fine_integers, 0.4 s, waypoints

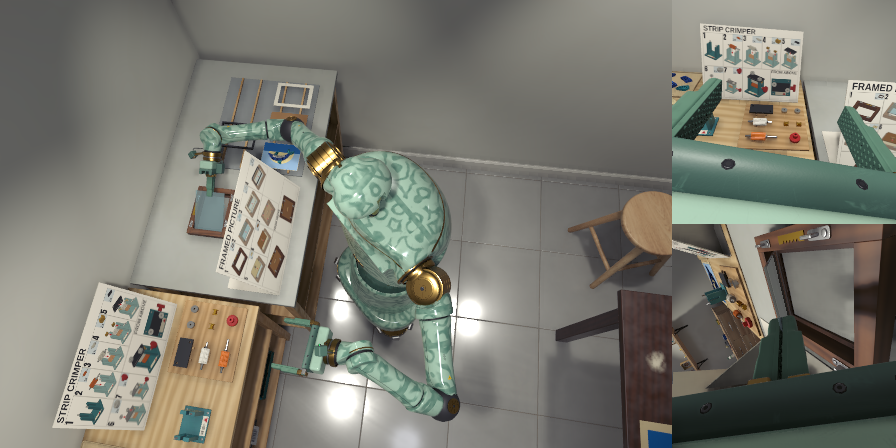R 438 -532 79, 61 60 -51, -35 -36 -86, 1. L 494 137 396, 67 -72 -19, -74 -65 -14, 110. Base. Camera 384 374 1659, -14 -31 -94, -81 59 -7
43760,-53246,7865,-19787,8154,-4788,77,49395,13692,39564,18966,-9964,16692,11000,0,0,0

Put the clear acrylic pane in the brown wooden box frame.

43776,-53280,7794,-19786,8155,-4781,2777,49403,13684,39559,18962,-9965,16694,11000,2,-35,6
